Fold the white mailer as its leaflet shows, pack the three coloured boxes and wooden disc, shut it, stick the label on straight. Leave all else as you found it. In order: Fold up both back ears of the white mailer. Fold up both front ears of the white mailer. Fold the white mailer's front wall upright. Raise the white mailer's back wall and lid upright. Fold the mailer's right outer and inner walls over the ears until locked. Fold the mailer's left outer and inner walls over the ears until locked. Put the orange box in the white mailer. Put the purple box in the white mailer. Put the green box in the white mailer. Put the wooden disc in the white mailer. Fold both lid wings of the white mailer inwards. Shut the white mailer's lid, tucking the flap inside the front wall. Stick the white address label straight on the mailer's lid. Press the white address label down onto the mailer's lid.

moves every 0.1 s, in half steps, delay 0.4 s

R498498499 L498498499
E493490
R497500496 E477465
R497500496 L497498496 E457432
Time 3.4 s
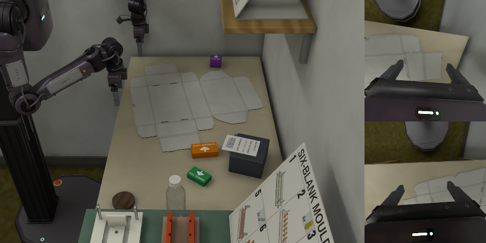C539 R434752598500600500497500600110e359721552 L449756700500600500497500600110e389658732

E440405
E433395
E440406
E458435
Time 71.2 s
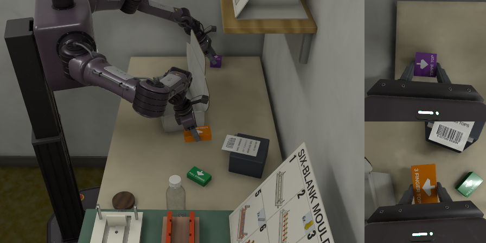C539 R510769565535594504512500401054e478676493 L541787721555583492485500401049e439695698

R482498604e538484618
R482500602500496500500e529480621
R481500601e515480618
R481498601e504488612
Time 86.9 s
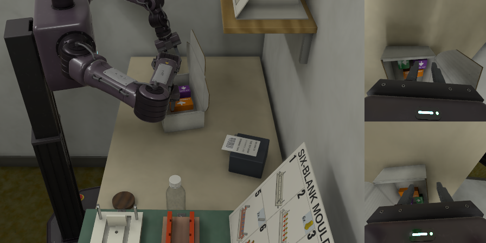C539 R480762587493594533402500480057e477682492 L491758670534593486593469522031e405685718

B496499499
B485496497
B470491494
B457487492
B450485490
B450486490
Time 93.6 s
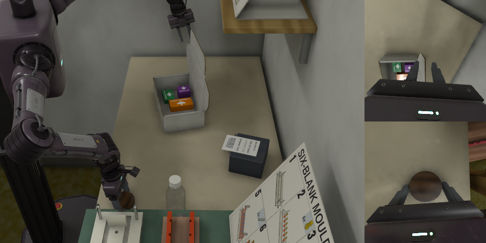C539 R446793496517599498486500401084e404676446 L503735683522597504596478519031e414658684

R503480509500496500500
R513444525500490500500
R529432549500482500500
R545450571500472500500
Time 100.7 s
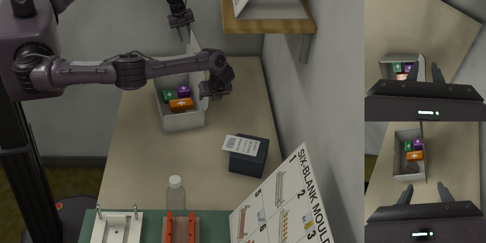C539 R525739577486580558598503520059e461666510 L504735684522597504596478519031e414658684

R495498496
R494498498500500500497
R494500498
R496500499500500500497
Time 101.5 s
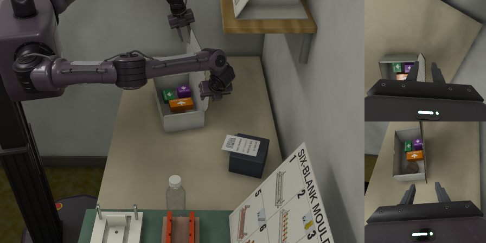C539 R525739577485580558598503520047e461666510 L504735684522597504596478519031e414658684

hold
R496500499500500500497
hold
R494498498500500500497
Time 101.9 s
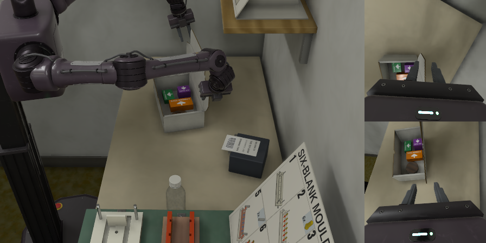C539 R525739577486580558598503520041e461666510 L503735684522597504596478519031e414658684

hold
R494510506500500500496 L497510497499498504500
R489544530501502498500 L497538495497498516500
R486564546501502498485 L497558495497500524484
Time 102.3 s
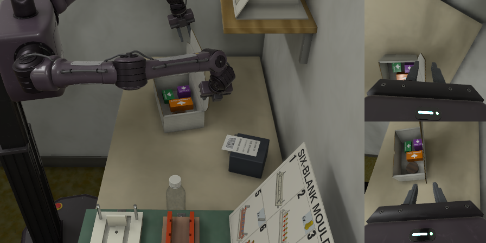C539 R525739577485580558598503520035e461666510 L504735684522597504596478519031e414658684

R488556538 L500554494497500518500
R493532523500500500483 L499536496497500510469
R491512510 L494516498499500504500
R487502500501504498500 L488504498499496502500
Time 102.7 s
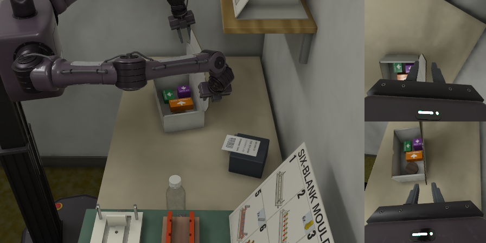C539 R523745582486580559598502520024e461671513 L503741683514599503597486520031e422662677

R482504498501512496500 L480500496500488500500
R478504495501516496500 L483500495501484496500
R478504495501518496500 L483498493500482494500
R480502496503518497500 L483498493500480494500
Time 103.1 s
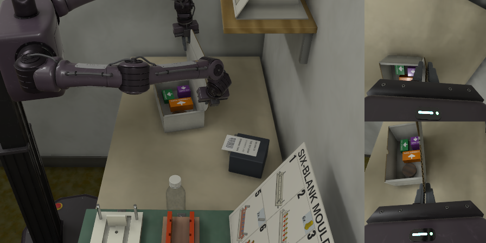C539 R523752587488580559598501519003e461674513 L503748683506600501598494521004e426665672

R480504498503518497500 L483500493500480494500
R480504498503518497500 L481500492500480494500e481492519
R480504498504520495500 L480500492499480496500e485490514
R480504498504520495500 L480500492499480496500e488498513
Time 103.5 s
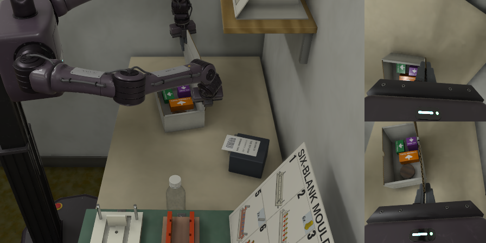C539 R520752586500580561600495507003e459677499 L500748682506600502594493532003e421665678

R482504498506518495500 L480502492499480496500
R483504501506518494500 L480504492498482493500
R483504501504518493500 L480504492498482493500
R483504501506518494500 L482502490498480493500
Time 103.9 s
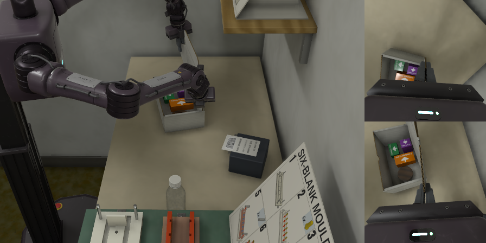C539 R517752586513578561599491491003e455680489 L496749681510599502588490546003e416663684

R483504501506518494500 L485504489498480493500
R483504501506518494500 L485504489498482493500
R485504502506518494500 L482504490498482493500
R485504502506518494500 L485504489498480493500
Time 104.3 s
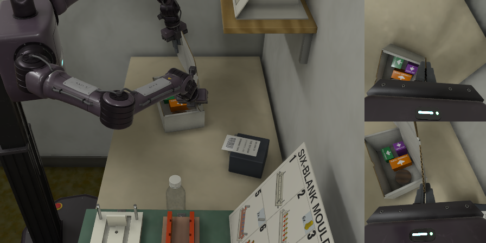C539 R513753586527575561596485475003e452683483 L492750679516599504579485560003e409664689

R487504502506516495500 L486504490497480495500
R489504503505516497500 L486504490497482497500
R489502503507518498500 L488502490497482497500
R488502505507522498500 L487502488494478498500
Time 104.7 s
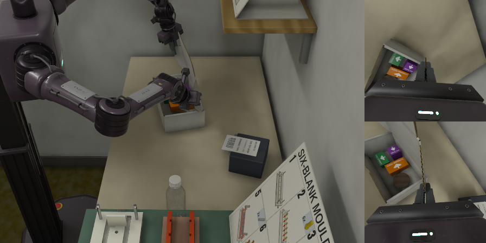C539 R510754586540571558590482460003e449686480 L490751677522597505568481571003e404666693

R485502508508528500500 L486502485492472498500
R484502510508534500500 L487504481492466498500
R484502510508536500500 L488502477490464499500
R486502510510536503500 L488502477490462499500e510504495
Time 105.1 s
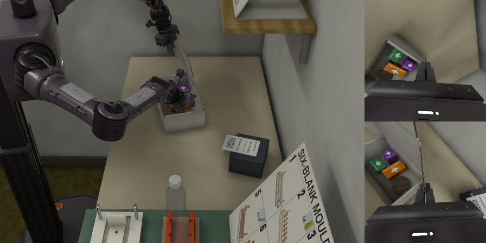C539 R508755587550567555583482447003e448688479 L487751675524597505556482581003e402668695

R488502513510536503500 L490502478490462499500e510502495
R490502514508536500500 L493502477490464499500e511502493
R490502514508536500500 L494502477490464499500
R490500514508536500500 L497502476490464499500
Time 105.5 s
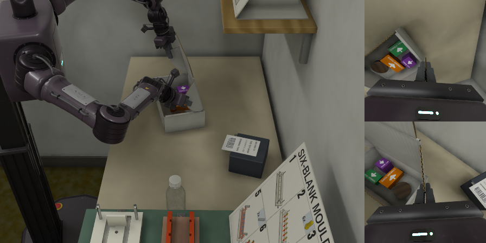C539 R505755589561565545568487428003e449693483 L485752672524597505535486593003e401669695

R493500515508538502500 L497500476490464499500
R493500515508538500500 L497500476492464500500
R493500515508536500500 L499500477490462499500
R492502512509530497500 L498504479491468495500
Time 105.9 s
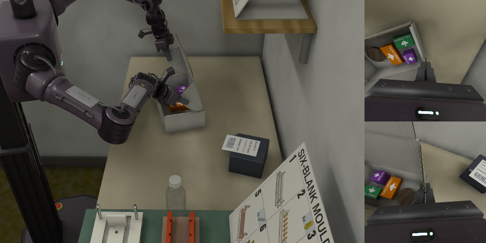C539 R503756593571563531545493411003e451701492 L484753667524597505507493600003e403670694

R487510507507516483500 L490514486499484483500
R484516499506504473500 L481522492504496474500
R482520497505500470500 L479526493504500472500
R485522495505500470500 L481528494505502470500
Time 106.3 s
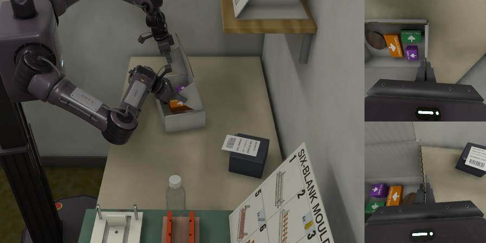C539 R501756597577562514516501401003e450711503 L484753662525597506477500597003e404672694

R485526495504500468500 L483532495506502468500
R487528494505500464500 L485534495506500466500
R491522495504500472500 L487528496504500474500
R495510496500500485500
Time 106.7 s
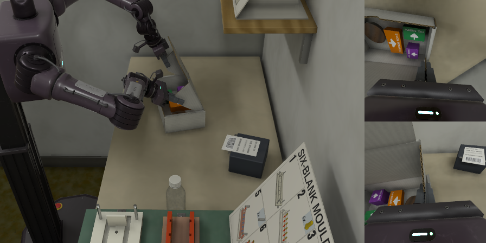C539 R498761597589543515515504401003e459693511 L481758661546588510475502597003e393676699

L497504497
hold
hold
L496502505501502503522
